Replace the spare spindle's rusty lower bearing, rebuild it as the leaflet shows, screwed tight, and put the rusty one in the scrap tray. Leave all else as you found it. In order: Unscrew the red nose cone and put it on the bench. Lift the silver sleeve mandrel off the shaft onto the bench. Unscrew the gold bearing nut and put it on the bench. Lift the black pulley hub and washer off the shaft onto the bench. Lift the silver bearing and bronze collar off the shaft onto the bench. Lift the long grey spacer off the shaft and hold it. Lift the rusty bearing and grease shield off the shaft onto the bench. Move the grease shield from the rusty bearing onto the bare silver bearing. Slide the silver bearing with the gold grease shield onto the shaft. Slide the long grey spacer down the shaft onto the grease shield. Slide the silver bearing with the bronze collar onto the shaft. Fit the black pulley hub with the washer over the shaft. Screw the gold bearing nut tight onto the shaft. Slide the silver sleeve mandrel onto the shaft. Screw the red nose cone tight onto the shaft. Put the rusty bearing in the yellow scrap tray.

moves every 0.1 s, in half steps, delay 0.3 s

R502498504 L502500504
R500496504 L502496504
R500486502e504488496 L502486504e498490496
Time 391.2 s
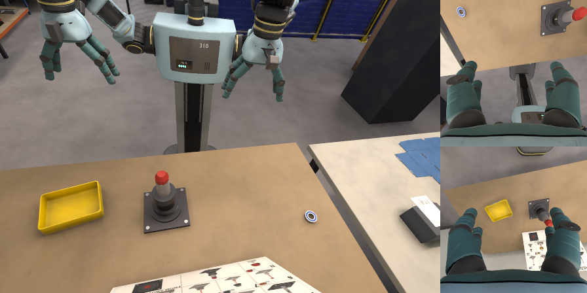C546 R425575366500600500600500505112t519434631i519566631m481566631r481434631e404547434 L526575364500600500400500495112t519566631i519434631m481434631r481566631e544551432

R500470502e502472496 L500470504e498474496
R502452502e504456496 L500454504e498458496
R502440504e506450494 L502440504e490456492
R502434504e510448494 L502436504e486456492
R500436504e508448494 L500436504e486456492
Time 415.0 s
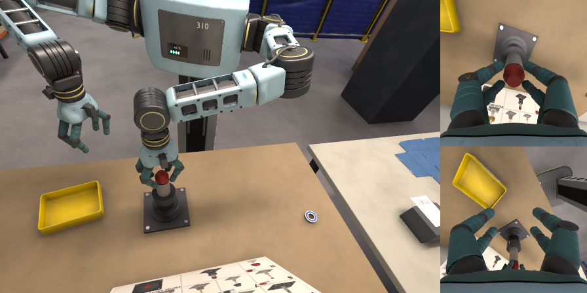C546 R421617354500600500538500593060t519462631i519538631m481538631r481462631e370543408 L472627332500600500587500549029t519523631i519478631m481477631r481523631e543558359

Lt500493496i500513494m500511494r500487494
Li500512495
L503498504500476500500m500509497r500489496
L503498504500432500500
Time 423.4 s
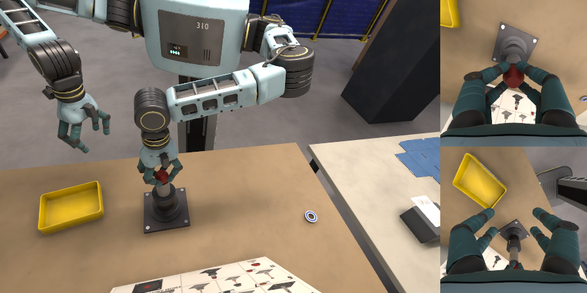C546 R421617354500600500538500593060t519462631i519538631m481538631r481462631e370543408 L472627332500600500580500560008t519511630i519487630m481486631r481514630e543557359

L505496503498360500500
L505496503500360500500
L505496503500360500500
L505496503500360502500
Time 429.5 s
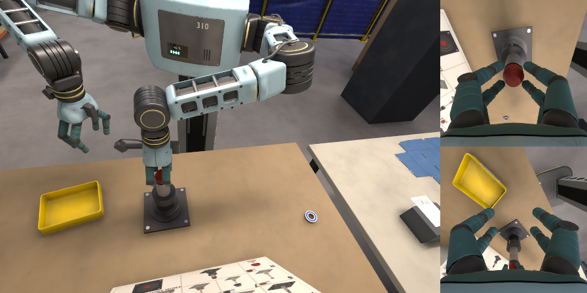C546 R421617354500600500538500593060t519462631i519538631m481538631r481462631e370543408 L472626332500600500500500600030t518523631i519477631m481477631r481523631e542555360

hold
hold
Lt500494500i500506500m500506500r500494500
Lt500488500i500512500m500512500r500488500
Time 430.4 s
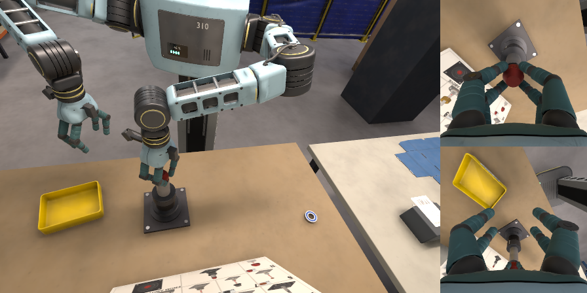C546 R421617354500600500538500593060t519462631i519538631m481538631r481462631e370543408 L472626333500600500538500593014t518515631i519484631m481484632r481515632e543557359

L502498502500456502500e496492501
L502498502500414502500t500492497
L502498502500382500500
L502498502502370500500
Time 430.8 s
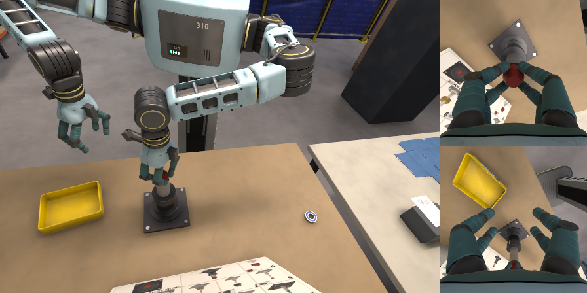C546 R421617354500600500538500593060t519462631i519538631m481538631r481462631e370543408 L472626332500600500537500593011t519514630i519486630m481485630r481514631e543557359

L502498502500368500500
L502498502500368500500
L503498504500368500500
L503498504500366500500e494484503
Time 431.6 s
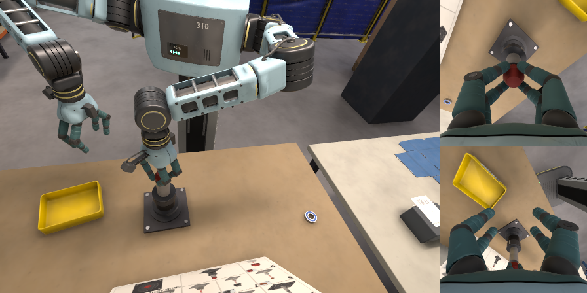C546 R421617354500600500538500593060t519462631i519538631m481538631r481462631e370543408 L472626332500600501416499554009t519513630i519487630m481486630r481514630e542553360

L502498502500366498500
L502498502500368498500e489480506
L502498502500368500500
L502498502500368500500
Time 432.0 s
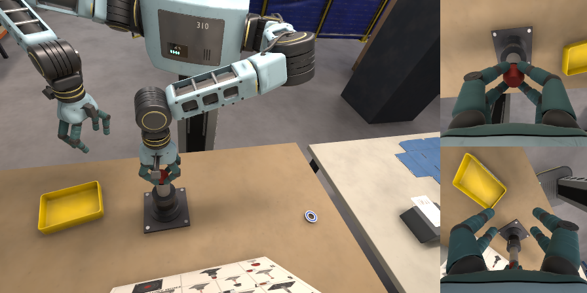C546 R421617354500600500538500593060t519462631i519538631m481538631r481462631e370543408 L472626332499600501402500478009t519513630i519487630m481486630r481514630e541551360

L502498502500366500500
L502498502500366498500
L502496502500366500500
L502496502500368500500
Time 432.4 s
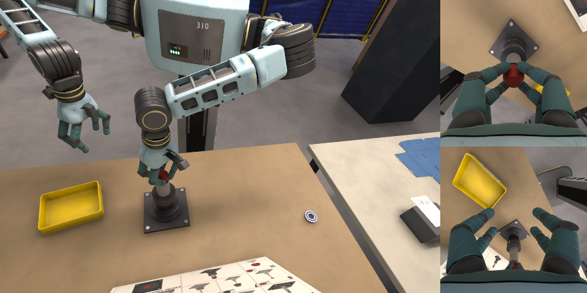C546 R421617354500600500538500593060t519462631i519538631m481538631r481462631e370543408 L472626332499600500447500415009t519513630i519487630m481486630r481513630e540547361

L502494502500368500500
L503494504502368500500e481476509
L502494502502368500500
L502494502500374500500
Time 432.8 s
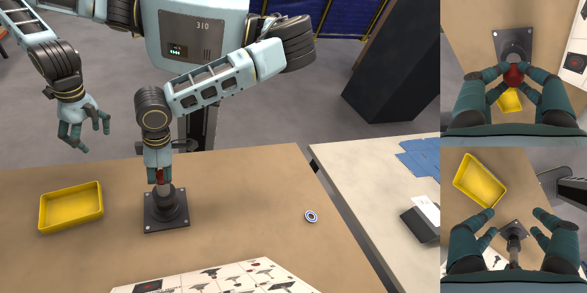C546 R421617354500600500538500593060t519462631i519538631m481538631r481462631e370543408 L472626332499600500523500403009t519512630i519487630m481486630r481513630e538544362

L502496502500412500500
L503496504500454500500
hold
L502498502
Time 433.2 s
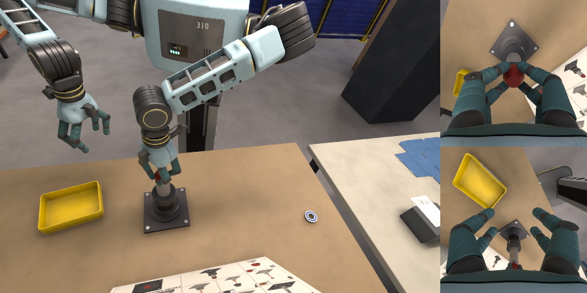C546 R421617354500600500538500593060t519462631i519538631m481538631r481462631e370543408 L472625332500600500585500447009t519513630i519487630m481486630r481514630e536540364

hold
hold
R519498495498498500500t500505500i500495500m500495500r500505500 L503490504
R540496487498496500500 L507480505500504500500
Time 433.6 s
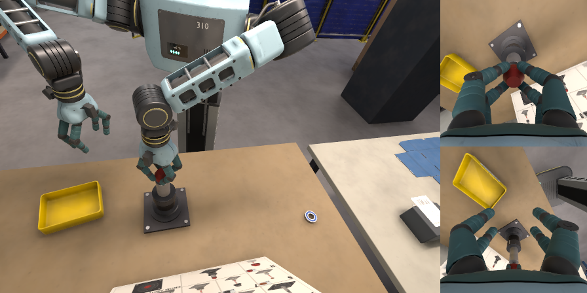C546 R421617354500600500538500593060t519462631i519538631m481538631r481462631e370543408 L472625332500600500594500466009t519513630i519487630m481486630r481514630e535539365

R575494473500492500500t500505500i500495500m500495500r500505500 L516466512500514500500
R601492463500490500500t500505500i500495500m500495500r500505500 L530464519500524500500
R622490453500488500500t500505500i500495500m500495500r500505500 L550486534500538500500
R630490452498488500500t500502499i500497499m500497499r500503499 L571516549500548500500
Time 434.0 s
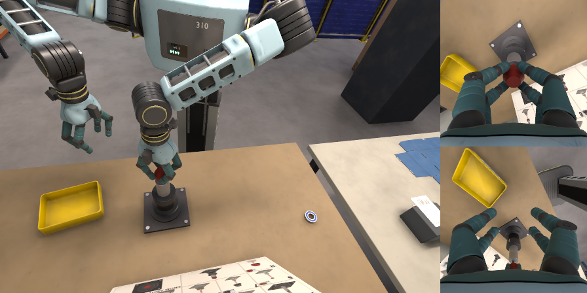C546 R425617352500600500537500593052t519466631i519534631m481534631r481466631e372543406 L472623333500600500594500465009t519513630i519487630m481486630r481514630e535538365

R630490452498488498500t500506499i500490498m500490498r500510498 L583548559500556500500
R628492452498488498500t500503499i500496499m500496499r500504499 L590568564500562500500
R626504453498488498500t500507499i500490498m500490498r500510498 L590580566502564500500e577528497
R618520454500488498500t500498501i500503501m500503501r500497501 L590584568502566500500e586554494
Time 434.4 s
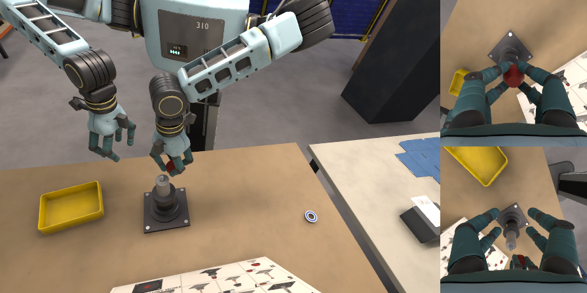C546 R444615344499600500530500595043t519471631i519530631m481530631r481470631e385540392 L481622338500600500583500444009t519513630i519487630m481486630r481514630e544534366

R597546462498490498500 L588584566502564500500e594578494
R572566472498492498500 L588586566500564500500e600594502
R540580485498494498500 L583588563500564500500e599602512
R517578495r500499500 L579592562500564498500e588606520
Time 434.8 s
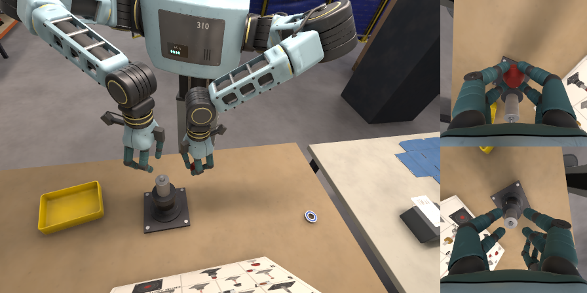C546 R465617336499600501523499597034t519474631i519524630m481524630r481476630e404543381 L496636349499600500556500417009t519513630i519487630m481486630r481514630e557538366

R502562502 L568600556500564498500e573610524
R498538502e504518497 L556606545500560498500e555606527
R496518503e504506499 L538602532500548500500e530590521
L523588518498534500500e510566511
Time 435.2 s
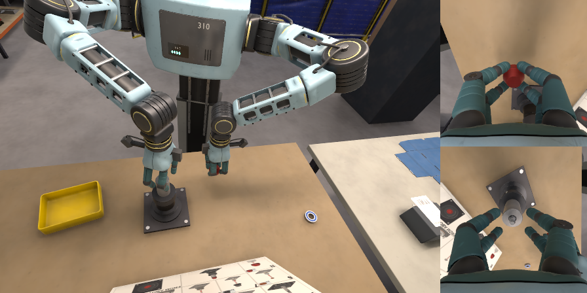C546 R473630333500600501520499598040t519472631i519528631m481528631r481472631e414550376 L511651360499600500521501402009t519513630i519487630m481486630r481514630e575555367

L510560511498518500500
L503534506
hold
hold
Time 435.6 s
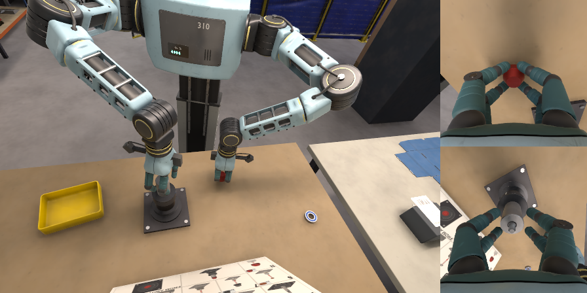C546 R473633333500600500520500598040t519472631i519528631m481528631r481472631e415552376 L518668365499600501493501400009t519513630i519487630m481486630r481514630e582571371

hold
L498502500
hold
hold
hold
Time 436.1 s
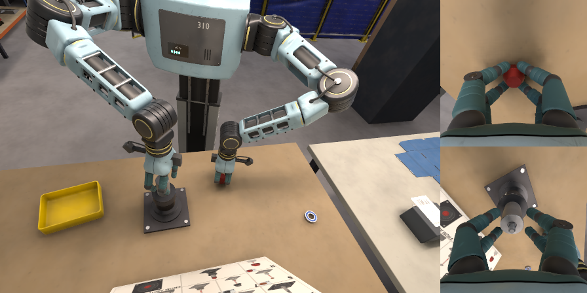C546 R473633333500600500520500598040t519472631i519528631m481528631r481472631e415552376 L518671365499600500491500400009t519512629i519487630m481486630r481513630e581573371

R496500501
R494500501
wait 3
Rt500506500i500494500m500494500r500506500 Lm500514494
Rt500512500i500488500m500488500r500512500 Lt499498499i500507497m500508496r500491496
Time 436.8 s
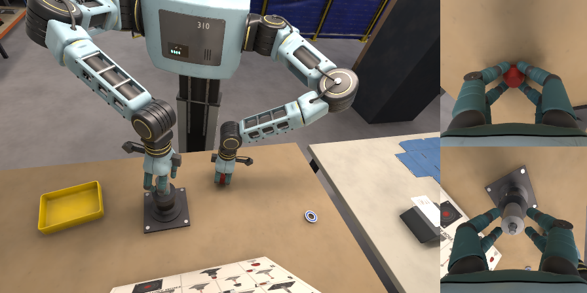C546 R472634333500600500520500598040t519472631i519528631m481528631r481472631e414552376 L518671365499600500491500400009t519512629i519487630m481486630r481513630e581573371

Rt500512500i500488500m500488500r500512500 Lt499507501i500495500m500496500r500504499
Rt500512500i500488500m500488500r500512500 Lt499514502i500487502m500488501r500513501
Rt500502499i500497499m500497499r500502499 Lt499514502i500486502m500487501r500514501
Rt500506496i500490495m500491495r500510495 Lt500512501i500487501m500489501r500512501
Rt500511493i500481490m500483491r500518491 Lt500509500i500490500m500494500
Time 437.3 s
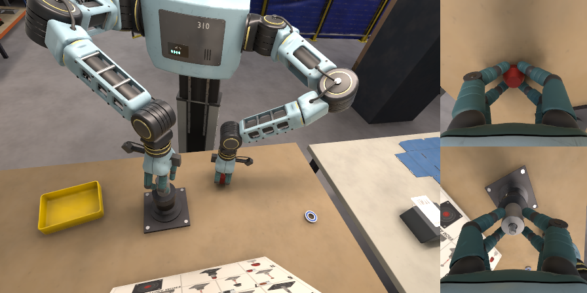C546 R472633333500600500520500598022t519481632i519519631m481519631r481481631e414552376 L518671365499600500491500400011t519514630i519486630m481485630r481514630e581573371

Rt500513494i500481491m500482491r500519491 Lt500507500i500492500m500498500r500502500
Rt500511495i500483492m500485493r500517492
R498496502t499510496 Lt500497500i500505500m500505500r500495500
Lt500488498i500517497m500515497r500485497
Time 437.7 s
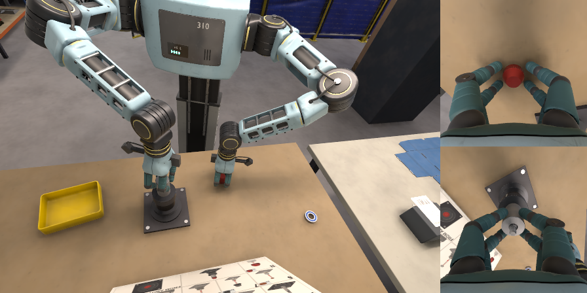C546 R472634333500600500520500598014t519484630i519515630m481514630r481485630e414552376 L518671365500600500491500400039t518528631i519473631m481473631r481527631e581573371

Lt500480495i500529491m500526491r500474491
L498500502t500481494i500527490m500525490r500475490
Lt500507502i500489503m500487503r500512503
R498498502 Lt500512504i500484504m500480505r500517504
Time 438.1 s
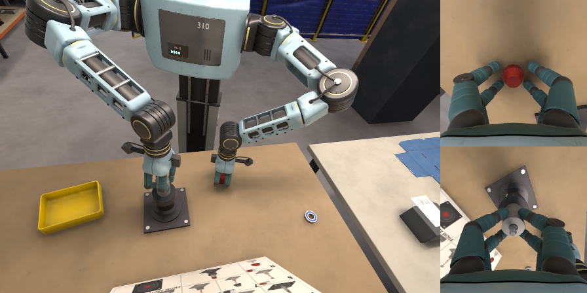C546 R472634333500600500520500598013t519486629i519515630m481514629r481485630e414552376 L518671365500600500491500400036t518527630i519474630m481477630r481523630e581573371

Lt500514504i500482504m500478505r500519504
Lt500509502i500490502m500490502r500509502
Li500494501m500499500r500503500
Li500499500m500502499r500498499
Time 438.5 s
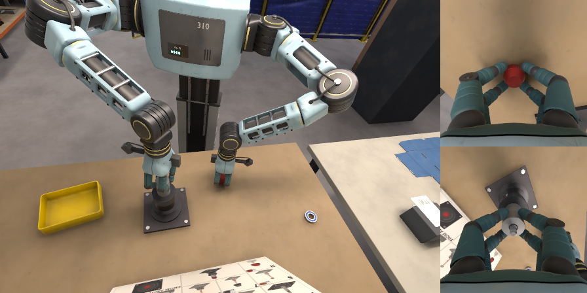C546 R472634332500600500520500598013t519486629i519515630m481514629r481485629e414552376 L518671365500600500491500400027t519523630i519479630m481479630r481521630e581573371

Lm500503499
R498496502 L500500502t500501500i500501500
R498492502 L500488502500502500500r500499500
R498482502 L498472502500506500500t500500499i500502499
R498464502t499510496i500482491m500484492r500518491 L496444499500526500500t500498499
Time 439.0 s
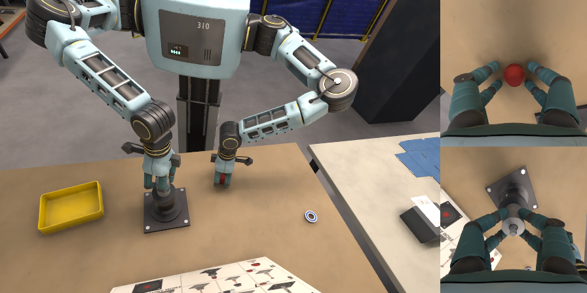C546 R472634332500600500520500598013t519486629i519514630m481514629r481485629e414552376 L518671365500600500491500400043t519530632i519470632m481472631r481528631e581573371

R499440504t499512495i500479489m500481490r500521489 L491422497500552500500t500497499i500502499
R499416504t499514494i500476487m500478488r500524487 L485414494500582500500t500498500i500501500
R499392504t499515493i500475486m500477487r500525486e497476505 L476416488500606500500e488444492
R498382502m501477488e496454515 L466422479500620500500e475446484
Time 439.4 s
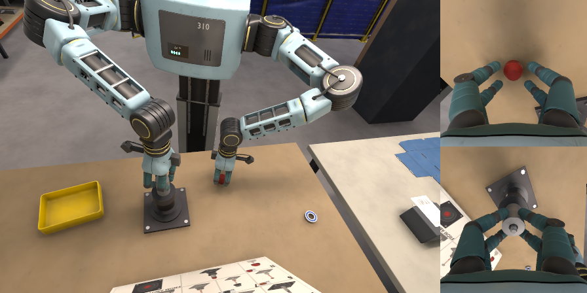C546 R472632332500600500520500598013t519486629i519514630m481514629r481485629e414551376 L518665364500600500483500401041t519529631i519472631m481473631r481527631e582571371

R494380499e499450516 L459426474500624498500
R489390496e501452516 L455430471500624498500
R483408493e498468512 L451434472500624500500
R469438485e493486507 L448436468500624500500
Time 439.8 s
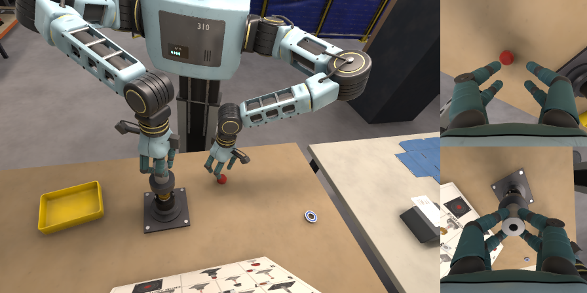C546 R472615332500600500520500598012t519486629i519514629m481513629r481486629e412546378 L514651361499600500429500429039t519528631i519473631m481473631r481527631e582562371

R457470475e488498504 L448438466500626502500
R443506463e484516499 L447440464500626500500
R434536458e481530493 L445440464500626502500
R428562455e480540491 L446440466498624500500
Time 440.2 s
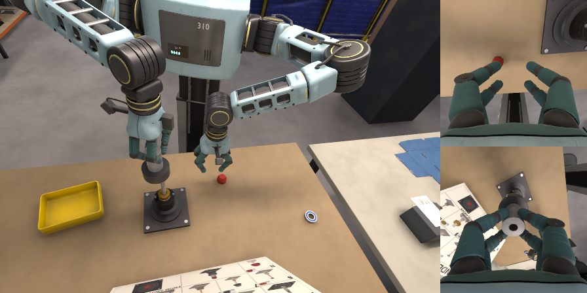C546 R469601330500600500520500598012t519486629i519514629m481513629r481486629e411539380 L505640356500600500400500496039t519528631i519473631m481473631r481527631e575555368

R423578454e482548489 L446440466498624502500
R426588456e488550488 L446442466498624502500
R428592455 L443444465500626502500
R432596459 L441448463500626500500
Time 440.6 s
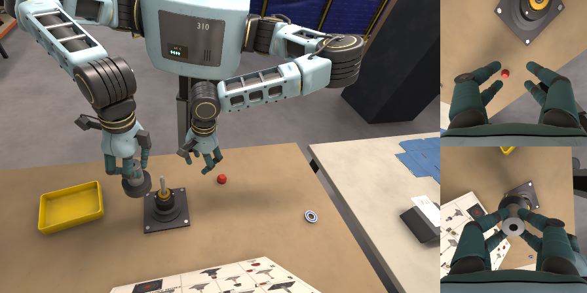C546 R457609322500600501520499598012t519486629i519514629m481513629r481486629e407543380 L496630349500600500424500565039t519527631i519473631m481473631r481527631e568551365

R436598458 L441454461498626500500
R441602463 L439464460498624500500
R448604468 L439478460498624502500
R460600476 L443502463498624502500
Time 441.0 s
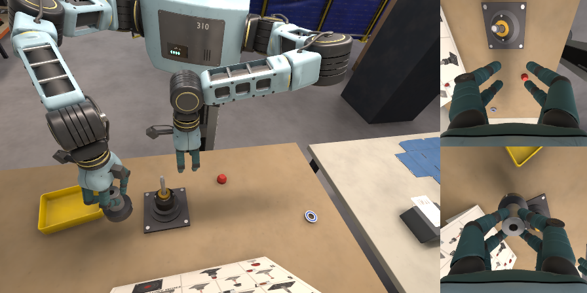C546 R445626314500600501520499598012t519486629i519514629m481513629r481486629e405552378 L486620342500600501488499599039t519527631i519473631m481473631r481527631e560550363

R473592484 L452528469498620502500
R487574492 L468560481498602500500
R494554499 L482582491498576500500
R500530502 L494600499498544500500e477548496
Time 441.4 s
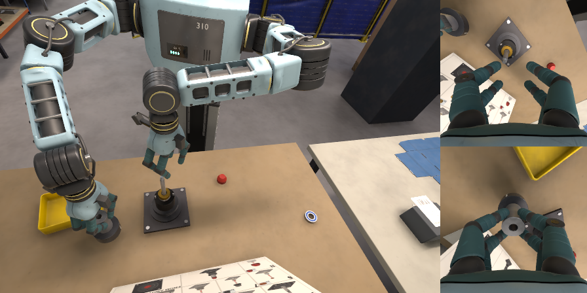C546 R436645308501600501520499598012t519486629i519514629m481513629r481486629e408564376 L476618335500600501558499581039t519527631i519473631m481473631r481527631e549552360

R503512504 L501606504498520502500e483548497
L503602506
Rt499514494i501475486m501477488r501525486 L505590505
L505564503
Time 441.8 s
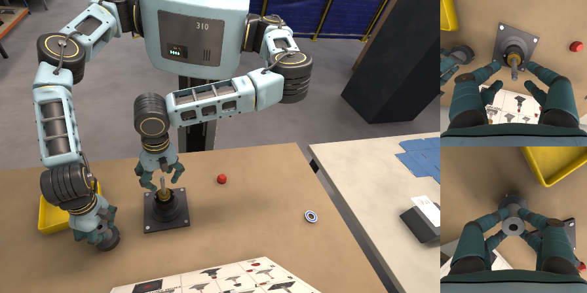C546 R434655306500600501520499598011t519486629i519514629m481513629r481486629e411572375 L472632332500600501587499550039t519527631i519473631m481473631r481527631e542560359

L502540502498500500500
L502518502
hold
L503500504
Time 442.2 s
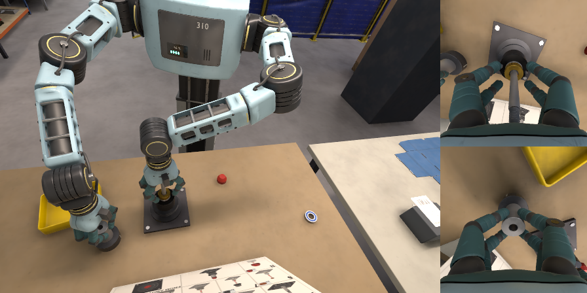C546 R435655307500600500520500598011t519486629i519514629m481513629r481486629e412573375 L472646332500600501587500548039t519527631i519473631m481473631r481527631e540567359

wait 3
R501500504t499510496i501481491m501483492r501519491 Lt500494500i500506500m500506500r500494500
Rt500504499i500493498m500494498r500507498 Lt500488500i500512500m500512500r500488500
Rt500499500i500501500m500501500r500499500 Lt500488500i500512500m500512500r500488500
Rt500497500i500503500m500503500r500497500 Lt500489500i500512500m500512500r500488500
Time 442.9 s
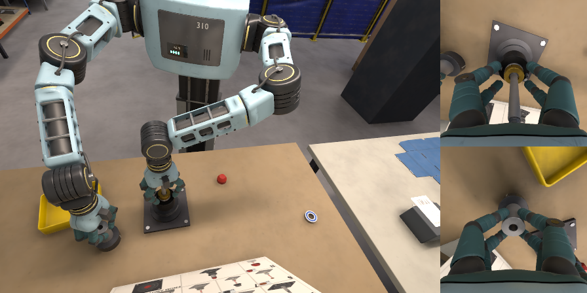C546 R435655307500600500520500598011t519486629i519514629m481513629r481486629e412573375 L472648332500600500587500548039t519527631i519473631m481473631r481527631e540568359

Rt500495500i500505500m500505500r500496500 Lt500497499i500505499m500505499r500495499
Rt499481501i500519501m500520501r500481501 Lt500495497i500509496m500509496r500491496
Rt499469500i500531500m500532500r500469500 Lt500492496i500513494m500514494r500486494
Rt499477501i500524501m500524501r500475501 Lm500514494r500487494
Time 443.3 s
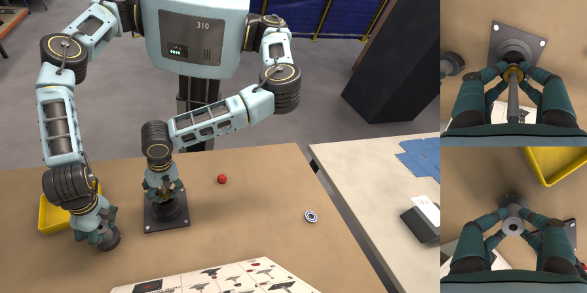C546 R435655307500600500520500598016t519484629i519516630m481515629r481484630e412573375 L472648332500600500587500549014t519515631i519484631m481484631r481516631e540568359

Rt500490500i500512500m500513500r500487500
Rr500497500 Lt500493497i500513494m500513494r500487494
Rr500501500 L502498502500492500500t500492497m500514494r500486494
L502498502500454500500
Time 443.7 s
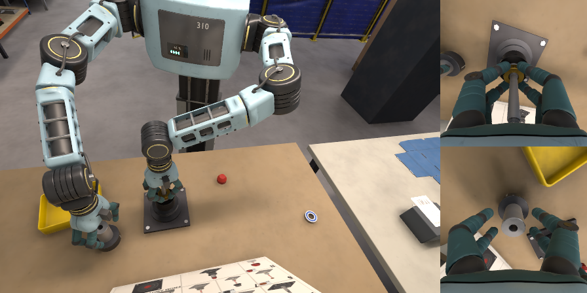C546 R435656306500600500520500598067t519457630i519540631m481540631r481459631e412573375 L472648332500600500587500549009t519512630i519487630m481487630r481513630e540568359

L502498502500410500500i500513494
L502498502500376500500
R501496504 L502496502500364500500t499491497i500513494m500516493r500487494
R503488504 L502496502500360500500
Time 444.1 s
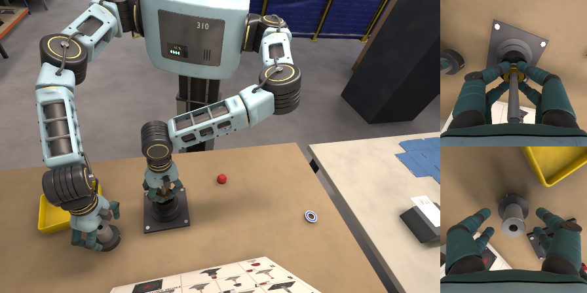C546 R435655307500600500520500598070t519456631i519543631m481543631r481457631e412573375 L472648332500600500584500555007t519511629i519488630m481488630r481512630e540568359

R501472506 L503498504500360500500
R500448512497502494500 L503498504500358500500e498494500
R496428523496504487500 L503498504500360500500
R491420546494508477500 L501498504500360500500
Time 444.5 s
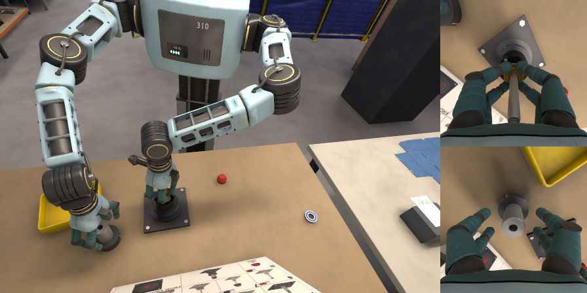C546 R435655307500600500520500598070t519456631i519543631m481543631r481457631e412573375 L472648332500600500523500597006t519511629i519489629m481489630r481512630e540568359

R486426571493510469500 L501498504500360500500
R482442596492510463500 L501498504500360500500
R480460613491512461500 L503498504500360498500
R480474621491512459500e376488610 L503498504500360498500
